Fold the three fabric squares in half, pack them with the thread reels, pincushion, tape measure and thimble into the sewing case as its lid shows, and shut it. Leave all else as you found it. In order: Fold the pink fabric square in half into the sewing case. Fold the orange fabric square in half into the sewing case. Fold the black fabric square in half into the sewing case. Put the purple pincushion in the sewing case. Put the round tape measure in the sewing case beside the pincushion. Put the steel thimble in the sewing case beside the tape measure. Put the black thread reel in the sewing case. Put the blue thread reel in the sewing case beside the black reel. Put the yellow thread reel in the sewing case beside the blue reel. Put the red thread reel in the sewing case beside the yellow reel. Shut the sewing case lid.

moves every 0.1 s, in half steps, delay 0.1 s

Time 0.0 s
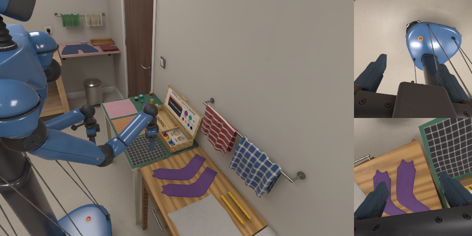C537 R478712468500600500469500595094e430677409 L391730482500600500531500405094e321686446

hold
B501502501
B503508502
B505516504
B508525506
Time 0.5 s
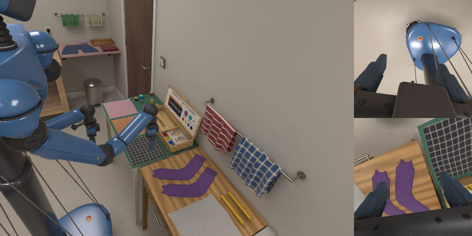C537 R478711470500600501469499595094e431677410 L391730483500600501531501405094e321686447

B511532508
B513539510
B514545512
B516551513
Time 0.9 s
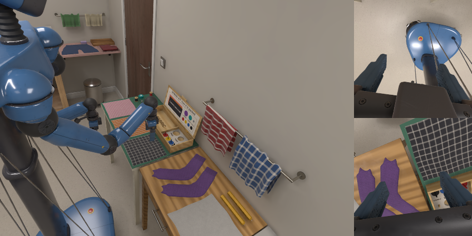C537 R476712487500600500466500594094e431677426 L389730498500600500534500406094e320686460

B518555514
B519559515
B520562516
B521564517
